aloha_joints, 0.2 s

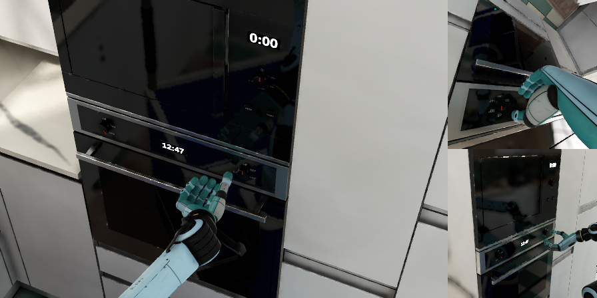R joints -31 -70 27 132 -130 -43 -23, 441 235 1097, 68 72 11, -31 43 -85, 42, tips 18 26 148, 25 85 149, 5 86 149, -15 87 145, -33 89 130. Camera 25 -856 2391, 25 66 -71, 93 -36 0
[-0.546, -1.228, 0.474, 2.298, -2.275, -0.756, -0.404, 0.37, 0.018, 0.026, 0.148, 0.025, 0.085, 0.149, 0.005, 0.086, 0.149, -0.015, 0.087, 0.145, -0.033, 0.089, 0.130]

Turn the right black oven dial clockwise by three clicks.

[-0.512, -1.169, 0.473, 2.266, -2.378, -0.711, -0.399, 0.37, 0.018, 0.026, 0.148, 0.025, 0.086, 0.149, 0.005, 0.086, 0.149, -0.015, 0.086, 0.145, -0.033, 0.089, 0.130]
